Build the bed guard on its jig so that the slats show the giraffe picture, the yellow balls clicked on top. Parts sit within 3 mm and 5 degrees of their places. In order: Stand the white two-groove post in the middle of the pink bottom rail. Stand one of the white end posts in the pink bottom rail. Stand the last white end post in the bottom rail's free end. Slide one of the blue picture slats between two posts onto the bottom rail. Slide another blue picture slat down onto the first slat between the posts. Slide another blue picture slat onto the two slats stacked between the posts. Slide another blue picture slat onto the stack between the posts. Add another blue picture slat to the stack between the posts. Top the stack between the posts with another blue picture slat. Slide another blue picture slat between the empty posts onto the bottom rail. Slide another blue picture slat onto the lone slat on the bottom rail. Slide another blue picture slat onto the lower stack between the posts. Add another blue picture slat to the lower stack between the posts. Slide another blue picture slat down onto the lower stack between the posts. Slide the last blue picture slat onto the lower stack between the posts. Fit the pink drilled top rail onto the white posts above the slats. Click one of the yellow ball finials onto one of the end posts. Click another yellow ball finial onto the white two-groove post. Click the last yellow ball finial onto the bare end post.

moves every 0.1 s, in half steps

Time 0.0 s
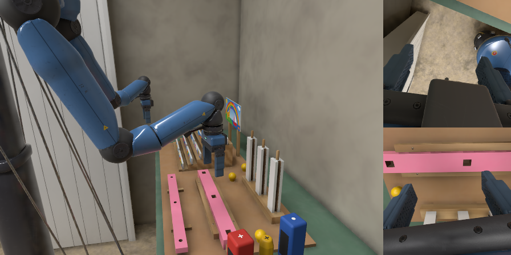C517 R515596444500600500469500595094e448557406 L428596612500600500531500405094e401549538

hold
L502500481
L506500454
L506498443
L507498448
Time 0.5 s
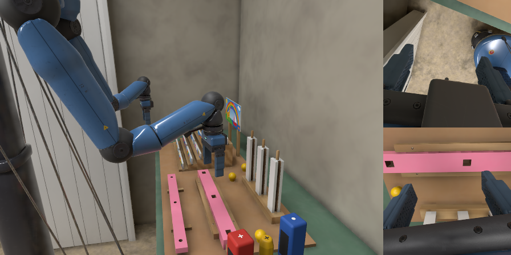C517 R515596444500600500469500595094e448557406 L430596603500600500531500405094e400553532

L505500465
L502500486
hold
hold
hold
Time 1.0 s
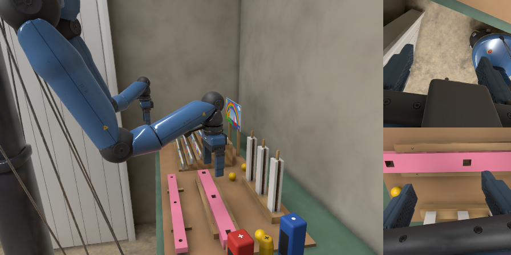C517 R515596444500600500469500595094e448557406 L430596600500600500531500405094e400554528

R498492499 L500494500
R499478497e500482500 L499480497e500482500
R501464498e500464500 L499464497e500464500
R500458500e500456500 L500458500e500456500
R498464499e498458499 L500462500e500458500
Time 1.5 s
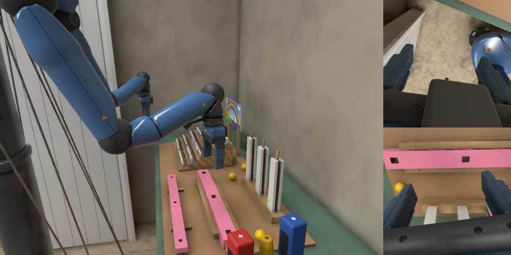C517 R516589444500600500469500595094e448550406 L430589600500600500531500405094e400548528

R500474500e498470499 L500474500e500470500
R500490500 L500490500
hold
hold
hold
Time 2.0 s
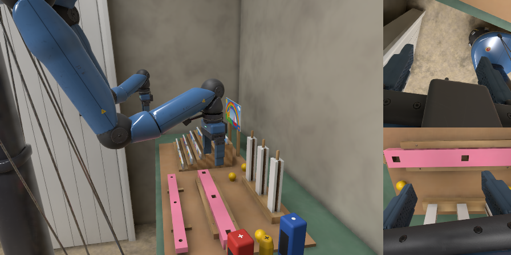C517 R516586444500600500469500595094e448546406 L430586600500600500531500405094e400544528

hold
B501502500
B506509499
B514520498
B521531498
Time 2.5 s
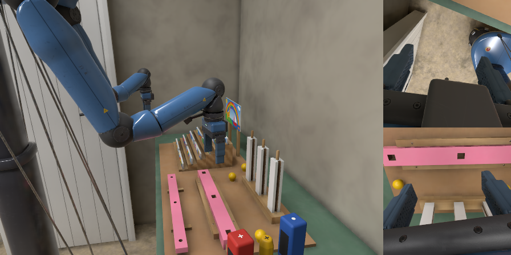C517 R516585447500600501469499595094e449546411 L432584603500600501531501405094e401544533

B526539498
B528541497
B527539497
B522531498
B514520499
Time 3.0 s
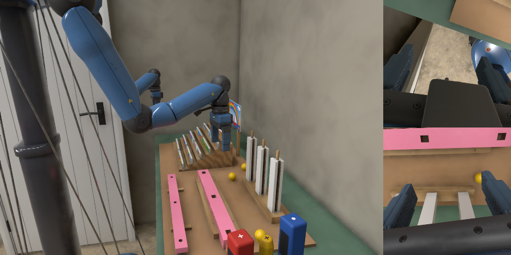C517 R525586475500600499470501595094e456546435 L442587632500600499530499405094e409544557

B505508499
hold
hold
hold
hold
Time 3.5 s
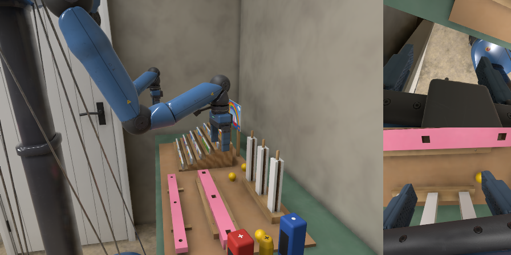C517 R524586472500600500471500596094e456546436 L441585629500600500530500404094e410544559

hold
hold
hold
hold
hold
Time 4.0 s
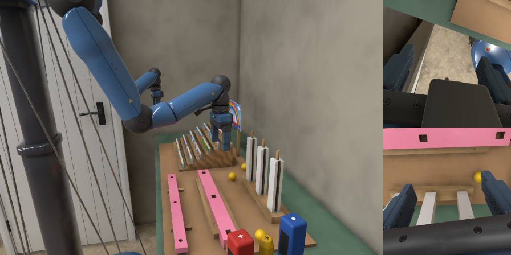C517 R525586474500600500470500596094e457546437 L442586631500600500530500404094e410544560

R509500475500502500466
R525504454500506500500
R537508431500508500500
R546508413500508500500
R548508403500510500500
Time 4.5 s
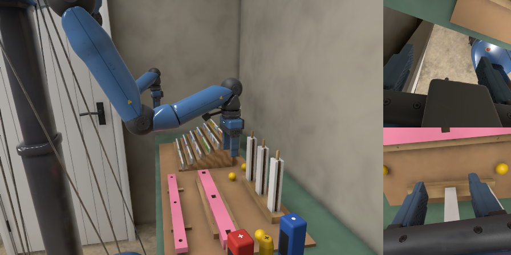C517 R534587456500600500476500597060e459546432 L442586631500600500530500404094e410544560

R548508403500512500500
R546508407500510500500
R542508416500508500500
R531504435498508499500
R521502459
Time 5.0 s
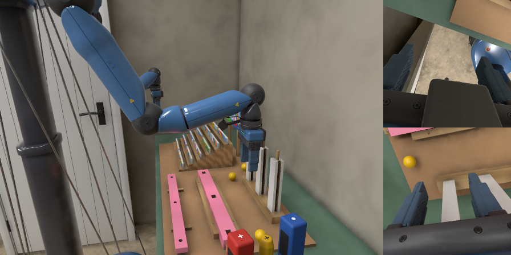C517 R545590434499600501485499599060e466544425 L442586631500600500530500404094e410544560

R511502481
hold
hold
hold
hold
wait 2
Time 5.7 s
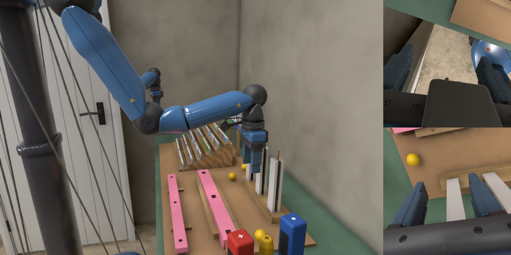C517 R546590433500600500485500599060e467543425 L442586631500600500530500404094e410544560

R499498502
hold
hold
hold
R521508503
R543516506500502500500
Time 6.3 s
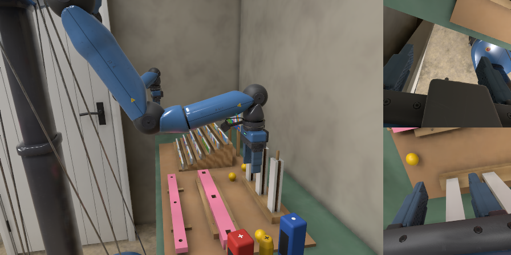C517 R546590433500600500485500599060e469542425 L442586631500600500530500404094e410544560

R557520510
R563522511
R561516510
R553508509501500498500
R543502506
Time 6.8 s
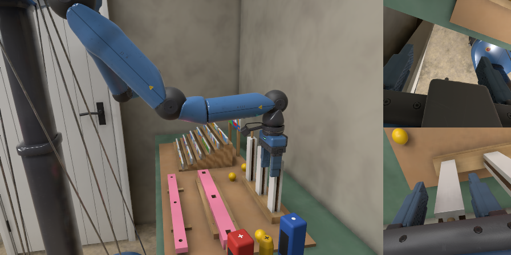C517 R562595436499600500486500599060e484532427 L442586631500600500530500404094e410544560

R533500504
R519498502
hold
hold
R500500500500500500460
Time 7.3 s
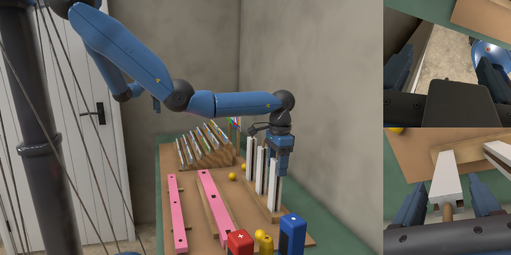C517 R568595437500600500486500599060e489527427 L442586631500600500530500404094e410544560

R500500500500500500460
R500500500500500500460
hold
R500498500500500500460
R500498500500500500490
R500498500500500500490
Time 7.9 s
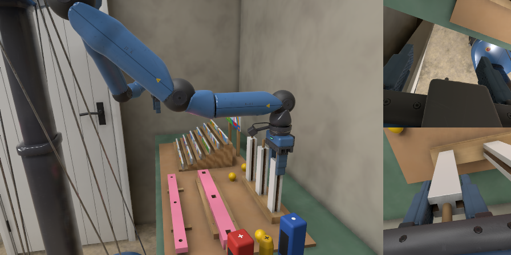C517 R568596437499600500486500599040e489527428 L442586631500600500530500404094e410544560

R500498500500500500490
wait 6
R498498499
hold
hold
hold
R500472500
R496448500
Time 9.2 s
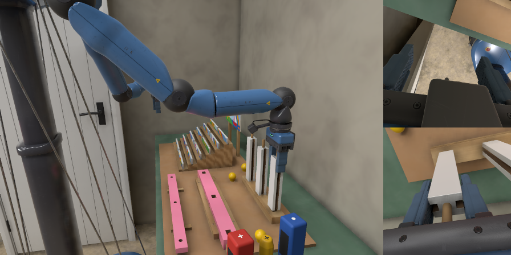C517 R568593437500600500486500599040e489528427 L442586631500600500530500404094e410544560

R476448509501500498500
R449464521
R416480535501500498500
R390490545502500496500
R379496551502500496500
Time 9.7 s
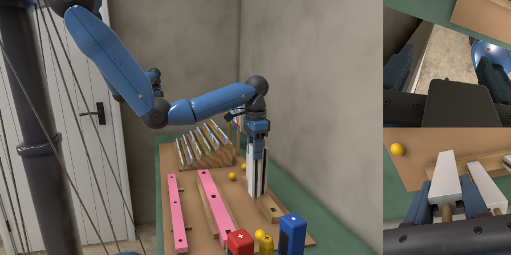C517 R551584444503600501486499599040e472540429 L442586631500600500530500404094e410544560

R379496551502500496500
R382496548502500496500
R390498545
R417502533
R445506519500500504500
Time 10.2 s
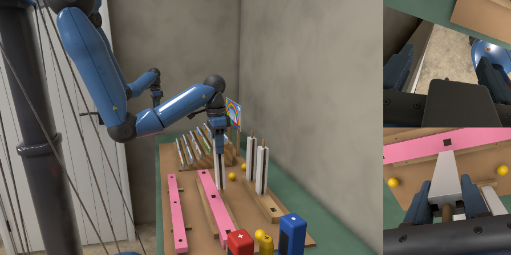C517 R521584456506600502486499599040e447550428 L442586631500600500530500404094e410544560

R467508509499500508500
R483508503497500507500
R493506501
hold
hold
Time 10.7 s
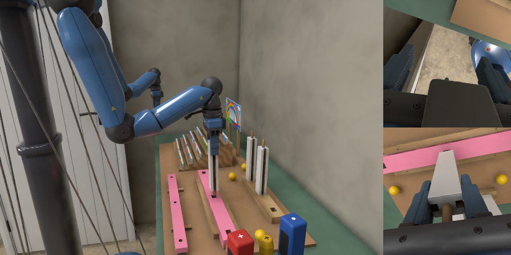C517 R516585457501600500486500599040e445551428 L442586631500600500530500404094e410544560

hold
R500500500
R500506500501500503500
R500510500
R502510501
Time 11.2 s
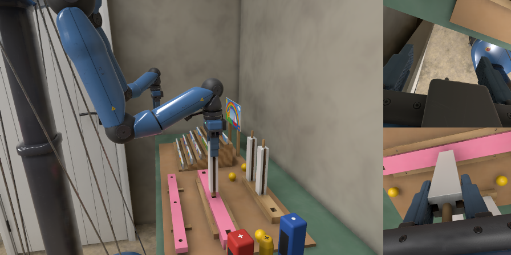C517 R516587457500600501486499599040e445551428 L442586631500600500530500404094e410544560

R500510500
R498510499
R498510499
R500510500
R500508500
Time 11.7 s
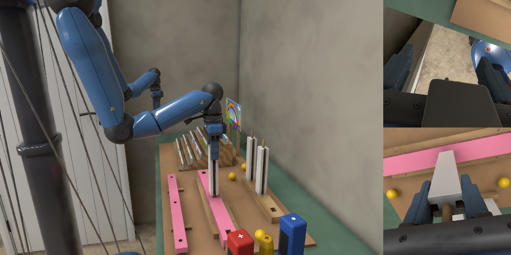C517 R517590457500600501486500599040e444551428 L442586631500600500530500404094e410544560

R499508502
R499510502
R500510500
R500510500
R500508500500500500520
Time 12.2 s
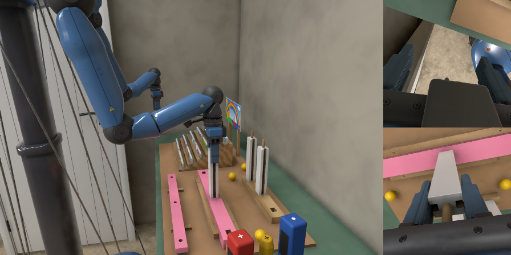C517 R517593457500600500486500599040e444551428 L442586631500600500530500404094e410544560

hold
hold
hold
hold
hold
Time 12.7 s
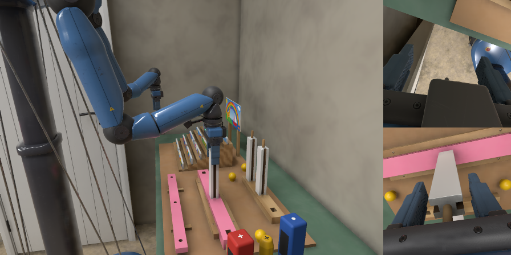C517 R517593457500600500486500599060e444551428 L442586631500600500530500404094e410544560

hold
hold
R531496505
R564492509
R585488512
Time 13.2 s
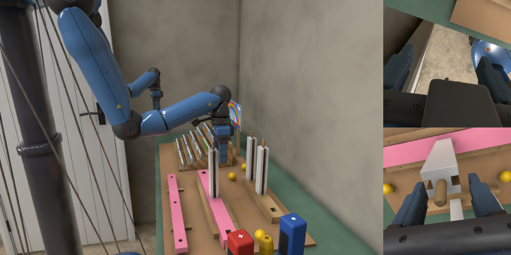C517 R526592458500600500486500599060e450549430 L442586631500600500530500404094e410544560

R594486511
R581486510
R558490508500500500500
R527494503
hold
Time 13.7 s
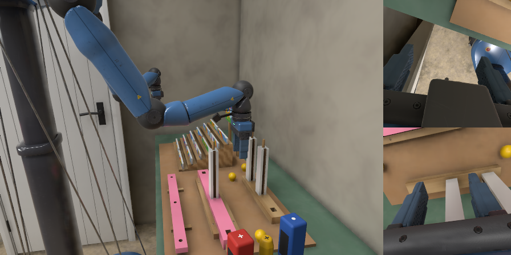C517 R542590461499600500486500599060e467542435 L442586631500600500530500404094e410544559

R498498499
hold
hold
hold
R502502501
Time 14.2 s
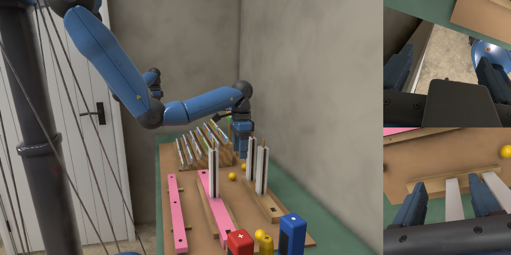C517 R542590461500600500486500599060e467542434 L442586631500600500530500404094e410544560

hold
R500500500
hold
hold
hold
R529510504
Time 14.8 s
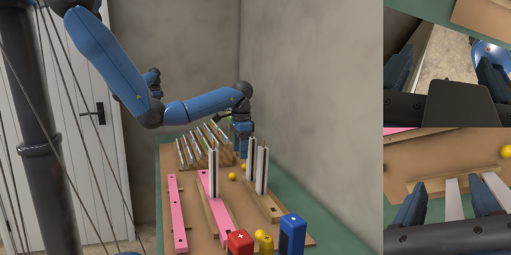C517 R542590461500600500486500599060e467542435 L442586631500600500530500404094e410544560

R560520507
R577522510
R578520511
R568512511500500500500
R550504507
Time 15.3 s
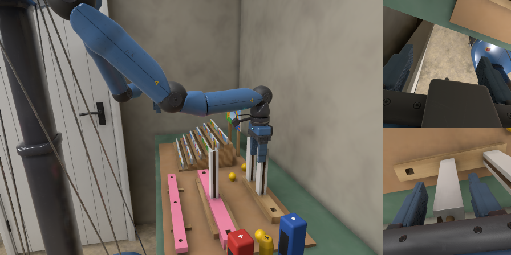C517 R559595463499600500486500599060e485529439 L442586631500600500530500404094e410544560

R527498503
hold
hold
R500500500500500500460
R501500498500500500460
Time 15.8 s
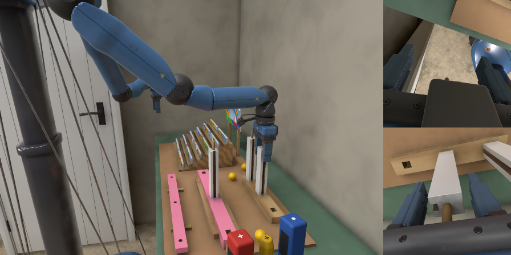C517 R564596464499600500486500599060e489525440 L442586631500600500530500404094e410544560

R503500499500500500460
hold
R499498502500500500460
R497498501500500500490
R498498499500500500490
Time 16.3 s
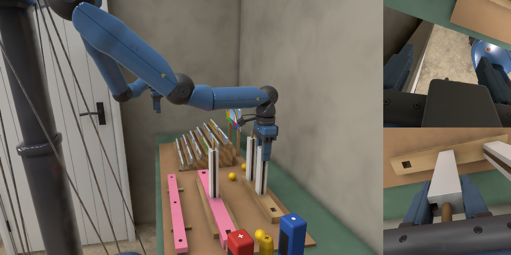C517 R564596464499600500486500599040e489525440 L442586631500600500530500404094e410544560

R500498500500500500490
hold
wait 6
R496498498
R496496498
hold
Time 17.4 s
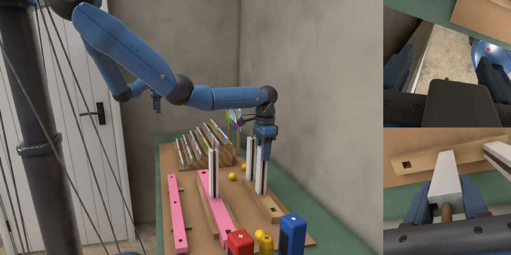C517 R564595464499600500486500599040e489525440 L442586631500600500530500404094e410544560

R500498500500500500500
hold
R500494500
R498472499
R495452502
R480452515
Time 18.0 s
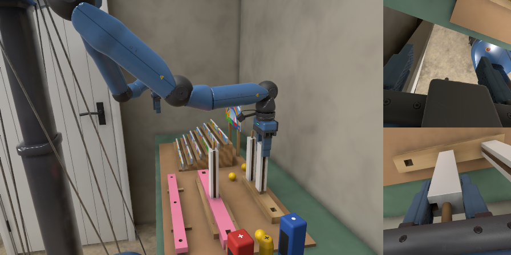C517 R564590464500600500486500599040e488526440 L442586631500600500530500404094e410544560

R457464531
R431480552
R408492573
R399496579
R398496581
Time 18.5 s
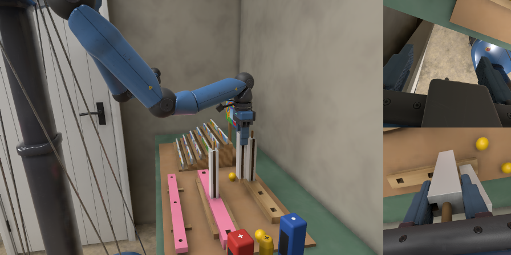C517 R544585480500600500486500599040e473537444 L442586631500600500530500404094e410544560

R399496579
R399498578
R402498577
R409498571
R432500555
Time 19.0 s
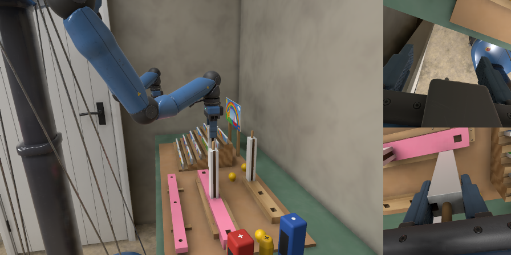C517 R519584499500600500486500599040e458542449 L442586631500600500530500404094e410544560

R457504538
R478506521
R489506510
hold
hold
